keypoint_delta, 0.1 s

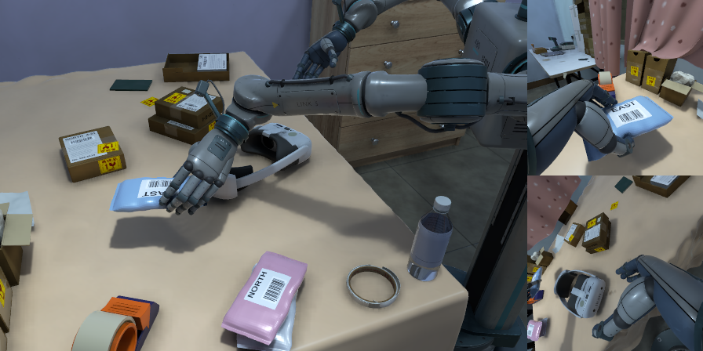R 131 473 1099, -21 34 -92, -74 55 37, 93, tips 15 -10 122, 21 103 119, 4 105 123, -13 105 119, -28 101 98. L -161 504 646, -64 76 -4, 9 13 99, 67, tips 17 -6 122, 20 -87 123, 3 -89 123, -12 -86 120, -28 -86 105. Camera 622, 0 59 81, 100 0 0

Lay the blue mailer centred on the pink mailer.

R500500500 L521496494493499459520502488t499482498i501509501m501505499r500502500l501502501
